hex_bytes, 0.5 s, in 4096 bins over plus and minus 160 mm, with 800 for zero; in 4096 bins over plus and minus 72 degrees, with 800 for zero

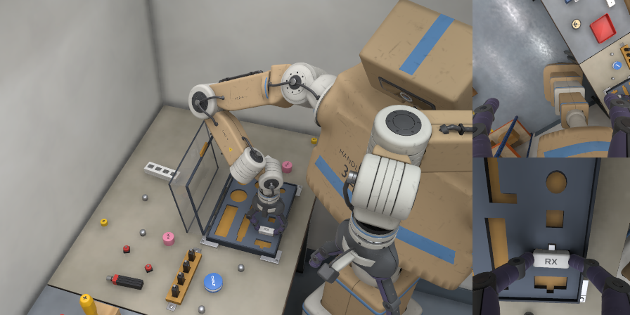R 76 1241 928, -1 100 0, 95 1 -31, 40, tips 0 -29 146, 0 28 146. L 166 694 401, -2 100 -1, -66 0 75, 126, tips 0 75 146, 0 -74 147. Base. Camera 1275, -1 71 70, 100 1 0

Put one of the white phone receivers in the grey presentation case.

8057FE7BB8008008009B78006B28548009A0882800800800800800800000800800800800800800800800800
